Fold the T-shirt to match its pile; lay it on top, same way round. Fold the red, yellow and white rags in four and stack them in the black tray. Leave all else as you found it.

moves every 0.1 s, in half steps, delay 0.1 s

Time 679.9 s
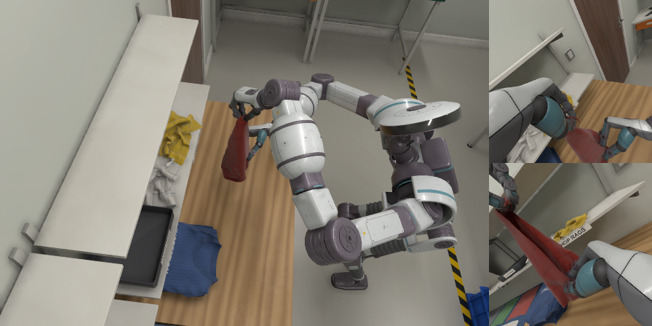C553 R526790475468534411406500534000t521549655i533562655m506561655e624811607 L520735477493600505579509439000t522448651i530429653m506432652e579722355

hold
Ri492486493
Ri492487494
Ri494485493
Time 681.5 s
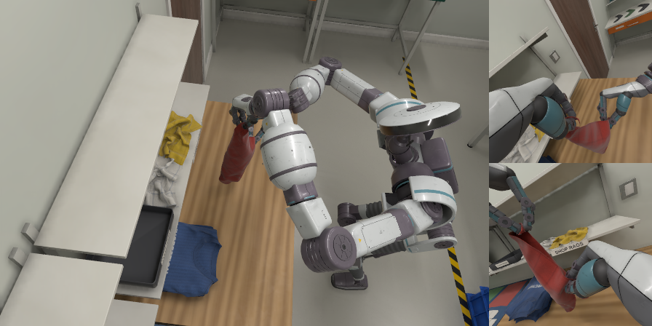C553 R531780488469556423405487529000t519549654i531562655m506562655e629792616 L520741471499600502561502421000t522448651i530429653m506432652e577730352

R515476526520500500500 L499516487498520498500
R515476524520500500500 L497516487497520497500e497516495
R515474524520500500500 L497518487497522497500t502484494e496512499
R513474525520502500500 L499518487496522499500
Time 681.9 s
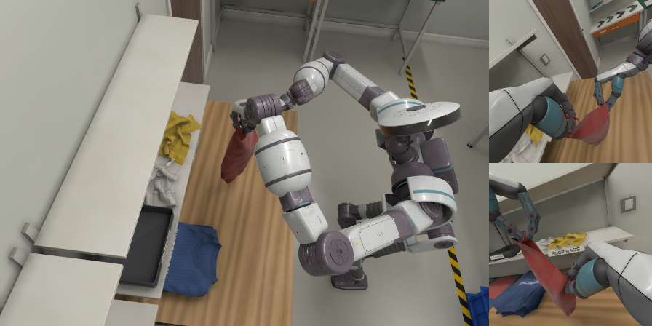C553 R534775494469567433405482526000t519549654i531562655m506562655e631784618 L520744468500600500548500412000t522448651i530429653m506432652e576734351

R515476524520504500500 L501520488496522499500
R516476522522504501500e503464507 L501520488497524497500
R516474522522504503500 L499522485497526497500i500513495
R518474522522506503500 L499522485496526499500
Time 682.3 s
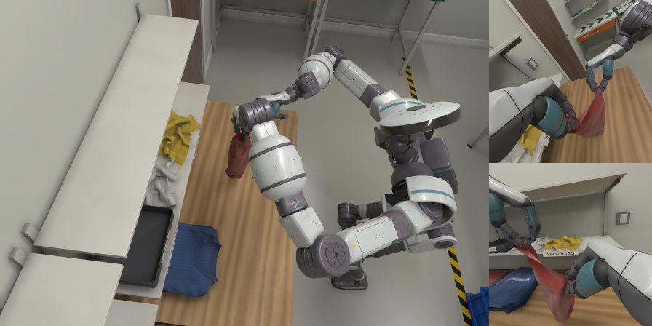C553 R537771499466575443406477526000t519549654i531562655m506562655e631779619 L520748465501600498533498406000t522448651i530429653m506432653e575737351

R519476523524508501500 L499524487494526499500
R520476521524508501500 L499524487494528499500t502484493
R518478520524510501500 L499526487496530499500
R518476518524510501500 L499528485496530499500e492516506
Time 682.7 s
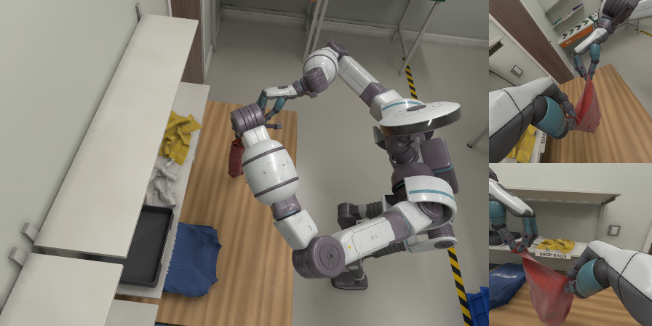C553 R541766506461583461408470527000t519550654i531562655m506562655e630771619 L520754462500600494510495401000t523448651i531429653m506431653e572744352

R519476517524510501500 L499524485496528499500e495512505
R519480515522510503500 L499522487496524499500
R515484514518508502500 L498520489496520499500
R511488513514506501500 L498516489496516499500
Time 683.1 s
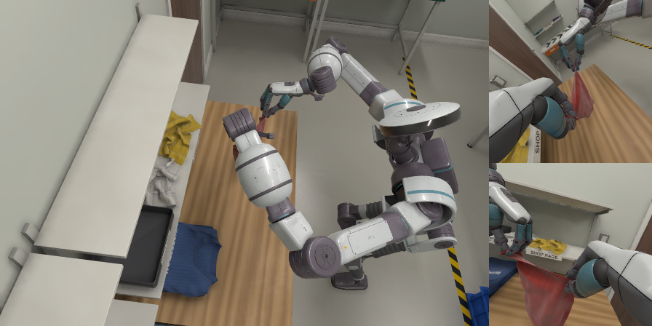C553 R545762509457587477411464528000t520550654i532563655m506562655e626766617 L520759460499600493491493401000t523447651i531429653m506428654e571747353

R508492510508504500500 L498510491496510499500
hold
hold
hold
